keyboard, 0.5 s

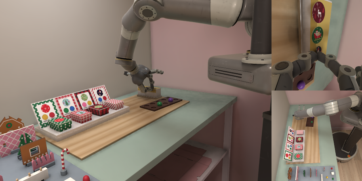R 72 285 1238, 49 67 56, 43 -74 51, 0, tips 0 -12 176, 30 109 169, 0 8 179, -30 104 172. Base. Camera 371, -1 24 97, 100 5 0

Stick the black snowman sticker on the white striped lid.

> d7 r26 w8 k4 j4
